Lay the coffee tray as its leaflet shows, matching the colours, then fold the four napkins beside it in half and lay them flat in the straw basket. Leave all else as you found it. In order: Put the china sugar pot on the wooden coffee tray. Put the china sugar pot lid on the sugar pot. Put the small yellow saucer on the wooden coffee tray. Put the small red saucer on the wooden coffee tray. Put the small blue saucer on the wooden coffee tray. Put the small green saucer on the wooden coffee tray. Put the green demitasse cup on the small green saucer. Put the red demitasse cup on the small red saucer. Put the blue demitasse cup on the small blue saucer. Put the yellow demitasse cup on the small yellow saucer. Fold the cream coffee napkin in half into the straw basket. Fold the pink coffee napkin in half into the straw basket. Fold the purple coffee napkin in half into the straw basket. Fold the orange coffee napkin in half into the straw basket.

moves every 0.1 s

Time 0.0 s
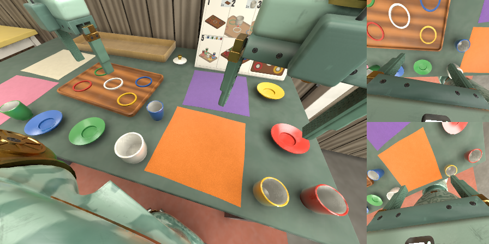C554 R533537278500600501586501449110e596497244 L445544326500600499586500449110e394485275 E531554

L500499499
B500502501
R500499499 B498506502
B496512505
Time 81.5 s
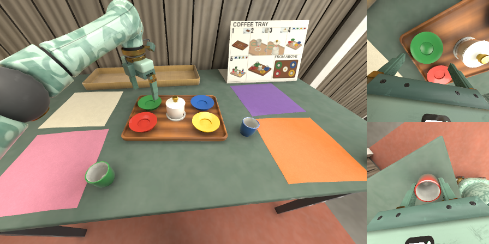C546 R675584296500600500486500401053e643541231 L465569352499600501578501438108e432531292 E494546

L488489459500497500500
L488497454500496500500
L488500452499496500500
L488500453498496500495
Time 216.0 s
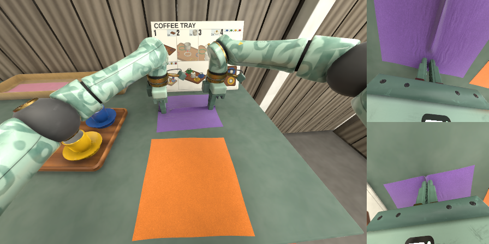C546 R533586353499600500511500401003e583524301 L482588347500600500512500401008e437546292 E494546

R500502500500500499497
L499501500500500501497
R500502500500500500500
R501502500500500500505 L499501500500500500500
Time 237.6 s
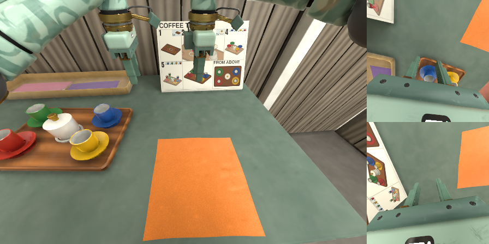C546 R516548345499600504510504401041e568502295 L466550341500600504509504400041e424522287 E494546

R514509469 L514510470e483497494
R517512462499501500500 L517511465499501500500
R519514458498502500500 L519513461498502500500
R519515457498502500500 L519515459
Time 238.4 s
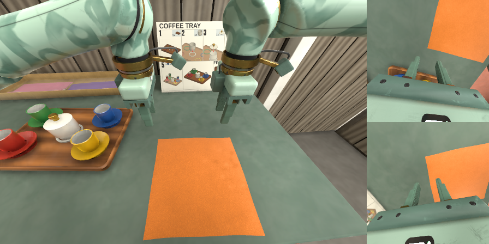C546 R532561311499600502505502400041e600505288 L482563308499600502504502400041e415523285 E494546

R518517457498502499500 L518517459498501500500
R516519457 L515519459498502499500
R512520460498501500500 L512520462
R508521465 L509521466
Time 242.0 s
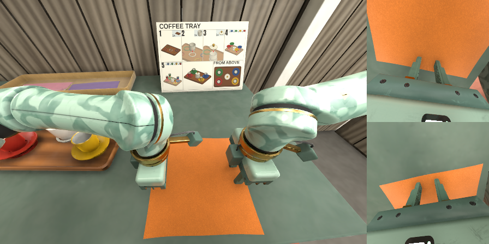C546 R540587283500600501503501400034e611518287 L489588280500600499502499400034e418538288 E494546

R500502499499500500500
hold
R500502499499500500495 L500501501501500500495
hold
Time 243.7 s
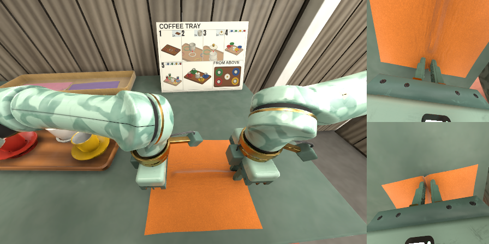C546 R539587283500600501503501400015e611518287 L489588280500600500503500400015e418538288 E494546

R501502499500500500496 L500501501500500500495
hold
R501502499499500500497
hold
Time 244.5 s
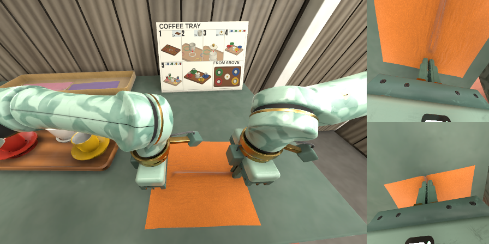C546 R539587283499600501503501400002e611519287 L489588280500600500503500400002e418538288 E494546

hold
hold
hold
R501491500 L499491500
R500479500 L499479499500500500505
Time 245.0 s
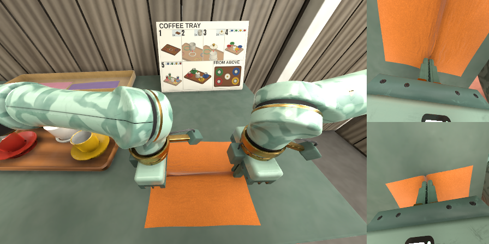C546 R540584282499600500502500400002e611518286 L489585280500600500503500400002e417536288 E494546

R500467500 L499467498
R500460500 L499460499e501469496
R500456500 L500456500e502466494
R499455503 L499456502500500501500e503465492
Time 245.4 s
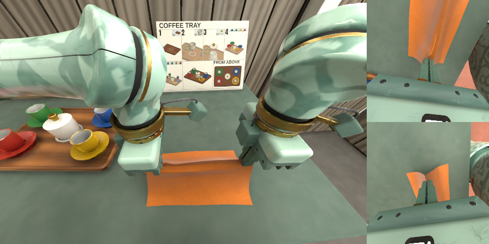C546 R539566283499600501503501400002e612510281 L489567280500600500503500400002e417522286 E494546

R497458513501500499500 L496458511501500501500e498472491
R493466524502499499500 L493465523503499501500
R490478535503499499500 L490478534504499501500
R489488543505499500500 L489488542505499501500
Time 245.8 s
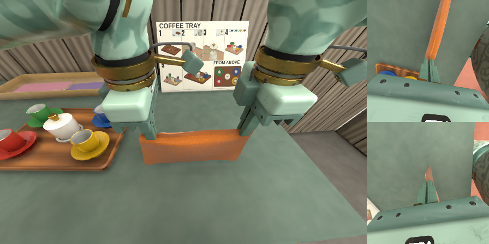C546 R536553295499600504504504400002e609503280 L486554292500600504504504400002e416513282 E494546

R488493547506499500500 L488493545506499501500
R488495547506499500500e482493508 L488495545507499500500
R488495547507499500500 L488495545507499500500
R488495547507499500500 L488495545507498501500e502512505
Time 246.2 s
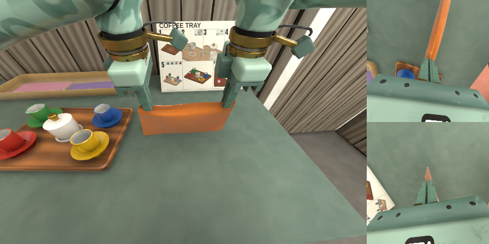C546 R531550315499599512505512401002e601500284 L480551312499599513505513401002e415516283 E494546

R488495547507499500500 L488495545507498501500
R488495547507499501500 L488495545506499500500
R488495547506499501500 L488494545506499500500
R488495547506499500500 L488495545507499501500
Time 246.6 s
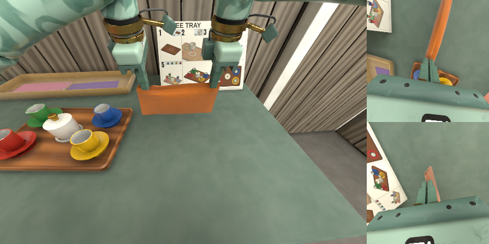C546 R525547336498598520506520402002e591500289 L475549332498598520507520402002e418520285 E494546

R488495547507499500500 L488495545507499501500
R488495547507499500500 L488495545507499501500e517514509
R489495543507499500500 L490495542507499500500
R490496539506499500500 L490496537506498500500
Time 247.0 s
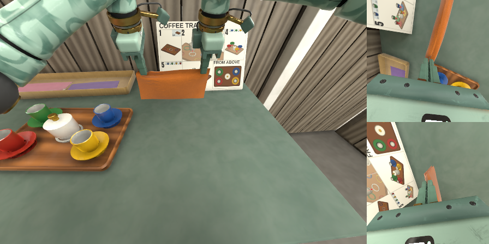C546 R521546353498596527508527404002e578502293 L470547349498596527507527404002e425525289 E494546

R492495534505499501500 L491496532505499501500
R493496529505499501500 L493497527505499501500
R494497523504499500500 L495498521504499501500
R495498517503500499500 L495499516503499501500
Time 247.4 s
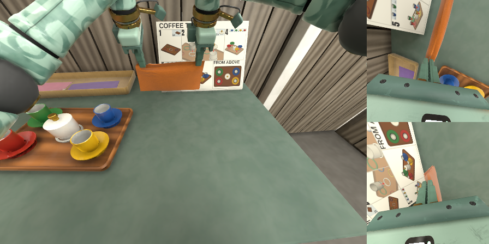C546 R517544367497595532509532406002e568505296 L467545362497594533509533406002e431526290 E494546

R497498510 L497499509
R500499503502500500500
L501499500501500500500
hold
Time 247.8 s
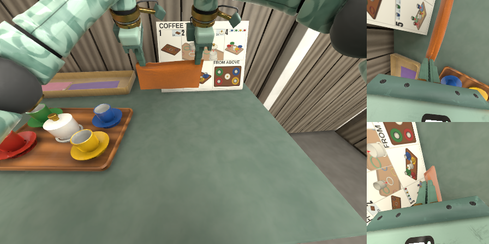C546 R517544369497594534509534406002e566505297 L466545363496594534509534406002e433526291 E494546

hold
hold
B500504500
B500512500
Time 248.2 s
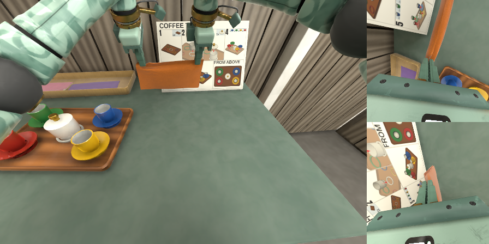C546 R517544369497594534509534406002e565505297 L466545363496594534509534406002e432526290 E494546

B500522500
B501531500
B501539500
B501546500
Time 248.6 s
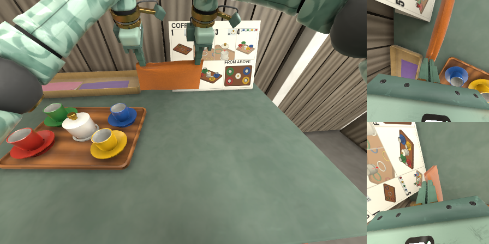C546 R517544369497594534509534406002e566505297 L466545363496594534509534406002e433526290 E494546

R499499499 B501553499
B501559499
B501563500
B501566500
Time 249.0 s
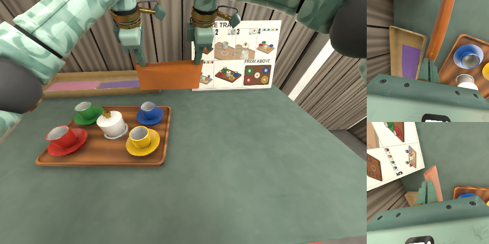C546 R517544369497594534509534406002e569505297 L466545363496594534509534406002e437526291 E494546

B501568500
B502568500
B502566500
B501563499
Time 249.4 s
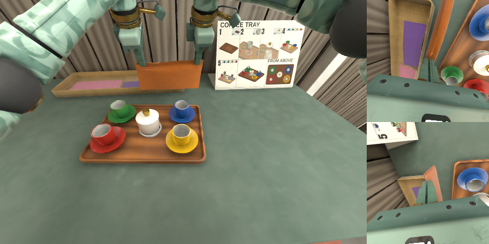C546 R517544369497594534509534406002e569505297 L466546363496594534509534406002e437526291 E494546

B501559499
B501554500
B501548500
B501540500
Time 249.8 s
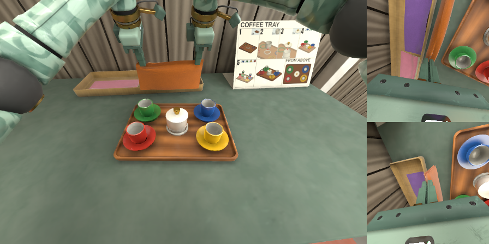C546 R517544369497594534509534406002e566505297 L467546363497594534509534406002e433526291 E494546

L501499499 B501531500
B500522500
B500512500
hold
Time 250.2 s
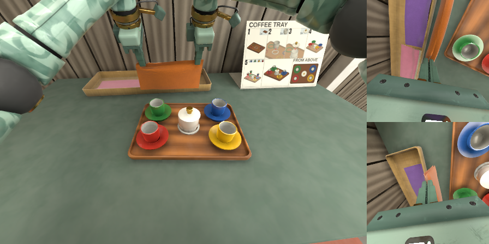C546 R517544369497594534509534406002e566505297 L466546363497594534509534406002e433526291 E494546

hold
hold
hold
hold
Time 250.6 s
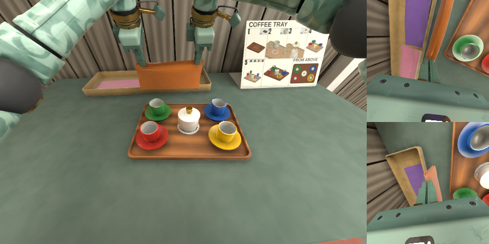C546 R517544369497594534509534406002e566505297 L466546363496594534509534406002e433526291 E494546

hold
hold
hold
R500499500501500500500 L500499500501500500500
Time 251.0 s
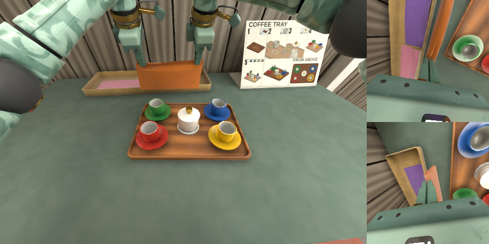C546 R517544369497594534509534406002e566505297 L466546363496594534509534406002e433526291 E494546

R499499506504500500500 L499499506504500500500
R499500514507500501500 L498500514508500501500
R498501521511500501500 L498501521511500501500
R498501526514500501500 L498501526514500501500
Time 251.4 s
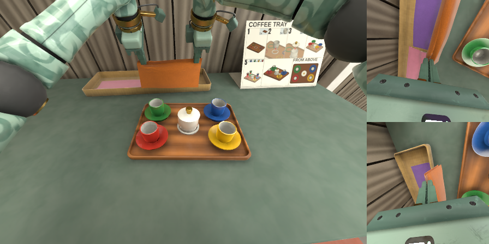C546 R516544376496589546508546412002e566507297 L466546371496589545508546411002e433528291 E494546

R497500529516500502500 L498500529516499502500
R497500530517500502500 L497499530517500502500
R497500530517499502500 L498500530518500501500
R497500530518499502500 L497500530518500501500
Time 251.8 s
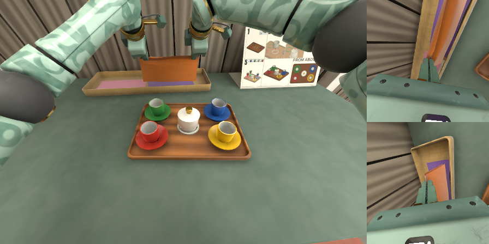C546 R515545390494575566507566425002e566512299 L464547384493575566507566425002e433532291 E494546

R497499531518500502500 L497500531517500502500
R497499530517500502500 L498499530518500502500
R497499530517500501500 L498499529518500501500
R497499530518500501500 L498500529518500501500
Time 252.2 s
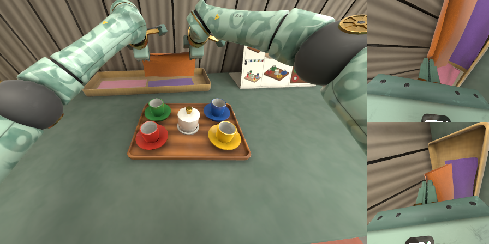C546 R514545403492556582505583444002e564518302 L463547398492556582506583444002e434536292 E494546

R497501528517500502500 L498501528517500502500
R497503526517500502500 L499503527517500502500
R497506525516500502500 L499508525516501501500
R497510524515499502500 L499511523514501501500
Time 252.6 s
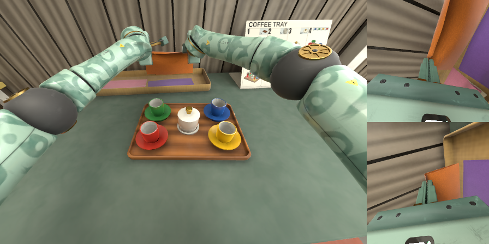C546 R512548415491535593503594465002e558527303 L462550410491535593503594465002e438540292 E494546

R498511520513499501500 L499512519512500501500
R498511516511500501500 L500513516511500501500
R498509513509500501500 L500511513509500501500
R498506509507500501500 L500508508506500500500
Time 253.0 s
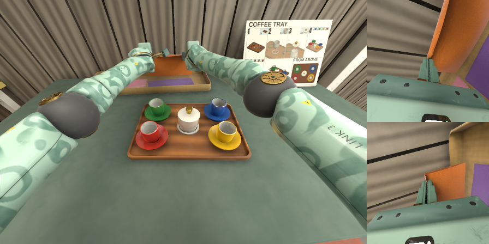C546 R512553422490521597502598479002e548538303 L461555417490521597502598479002e450543292 E494546

R500502504 L501503503504500500500
hold
R500499499
R499499499501500500500
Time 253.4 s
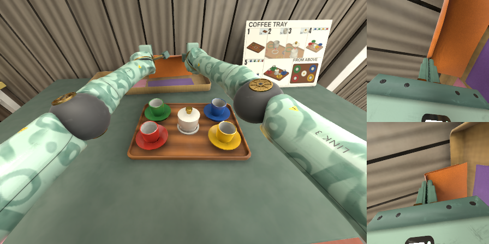C546 R512553423490519598501598481002e543541302 L461555417490519598502598481002e455543292 E494546

R500499499
hold
hold
hold
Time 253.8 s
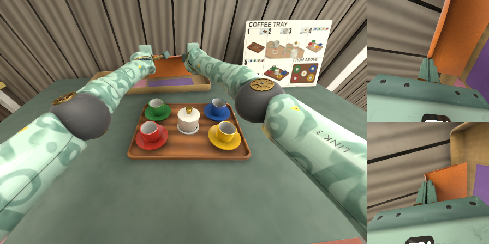C546 R512553423490519598501598481002e544541302 L461555417490519598502598481002e455543292 E494546

hold
R500498499
R499498499 L499498499
hold
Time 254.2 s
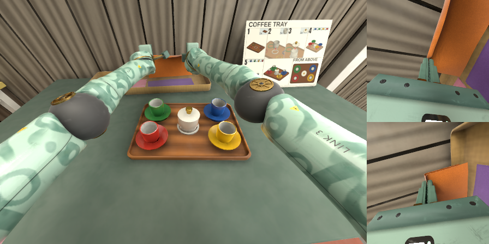C546 R512553423490519598501598481002e544541302 L461555417490519598502598481002e455543292 E494546

hold
hold
hold
hold
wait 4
